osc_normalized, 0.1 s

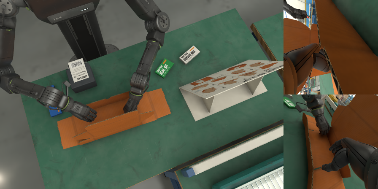R 483 -94 902, -1 11 -99, 72 69 7, 50, tips 13 8 105, 18 71 105, 3 71 105, -10 71 102, -23 73 92. L 561 96 815, 52 13 -84, -25 97 0, 0, tips 14 -32 103, 16 -41 104, 4 -42 103, -10 -42 101, -23 -47 91. Base. Camera 801 36 1927, -28 12 -95, 38 93 0

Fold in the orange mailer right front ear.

[-0.040, -0.055, -0.001, 0.041, 0.010, -0.106, -0.32, 0.000, 0.000, 0.000, 0.000, 0.000, 0.000, 0.000, 0.000, 0.000, 0.000, 0.000, 0.000, 0.000, 0.000, 0.000, 0.000, 0.000, 0.000, 0.000, 0.000, 0.000, 1.00, 0.000, 0.000, 0.000, 0.000, 0.000, 0.000, 0.000, 0.000, 0.000, 0.000, 0.000, 0.000, 0.000, 0.000, 0.000, 0.000, 0.000, 0.000]
